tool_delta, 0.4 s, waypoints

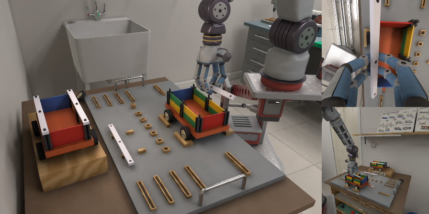R 167 390 834, 2 99 -10, -89 -3 -46, 4, tips 18 -10 146, 18 10 146, -18 9 145, -18 -9 146. Base. Camera 546, 0 48 87, 100 -1 0

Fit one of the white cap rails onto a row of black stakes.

R493511492502498463496t500501500i500497499m500498499r500502500
